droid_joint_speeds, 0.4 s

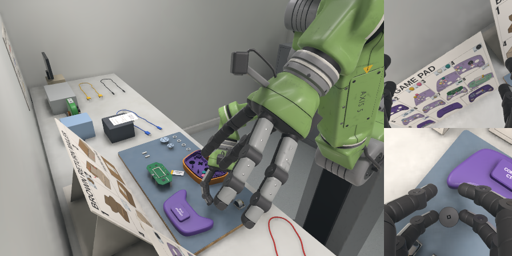R joints -30 -26 60 66 41 -80 82, 465 110 69, 30 51 -81, 86 -51 0, 23, tips 18 -19 146, 18 20 147, -18 21 147, -18 -20 147. L joints 23 7 58 93 118 161 167, 555 362 400, 64 12 -76, -16 -94 -29, 126, tips 18 74 147, 18 -74 147, -18 -74 147, -18 74 147. Torso joints 763. Base. Camera 654 596 622, -19 -84 -51, -98 22 0

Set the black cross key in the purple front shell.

[0.25, -0.65, 0.24, 0.52, -0.41, 0.04, 0.69, 0.82, 0.000, 0.000, 0.000, 0.000, 0.000, 0.000, 0.000, -0.003, -0.001, 0.000, 0.000, 0.000, 0.00, 0.01, -0.02, 0.00, 0.01, -0.01, 0.01, 0.00, 0.000, 0.000, 0.000, 0.000, 0.000, 0.000, 0.000, 0.000, 0.000, 0.000, 0.000, 0.000, 0.000, 0.000, 0.000, 0.000]
